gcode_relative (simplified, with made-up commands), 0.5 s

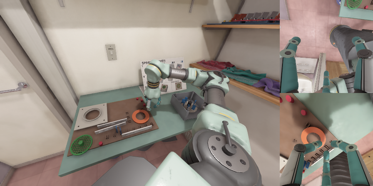R 353 -391 120, 0 -1 -100, -99 15 0, 28, tips 0 -22 147, 19 11 147, -19 11 147. L 319 265 347, 0 0 -100, 22 -98 0, 142, tips 0 82 147, 71 -41 147, -71 -41 147. Base. Head -42 36. Camera 89 -60 527, 60 -54 -59, -67 -74 0

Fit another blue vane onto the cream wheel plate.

T1 G91 G1 X32.3 Y114.5 Z-5.1 A0.3 B0.1 C30.1 S27.9
T2 G91 G1 X0.1 Y0.4 Z-0.1
